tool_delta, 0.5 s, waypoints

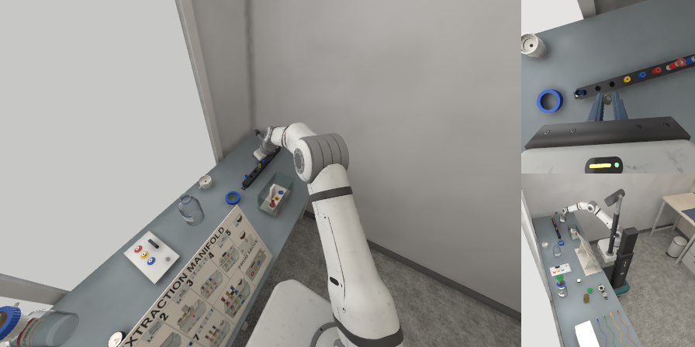R -11 614 680, -30 90 30, 69 -1 73, 15. Base. Head 33 46. Camera 755, 0 72 69, 100 0 0

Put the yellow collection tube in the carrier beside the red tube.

R406458403508500486498 B500500500
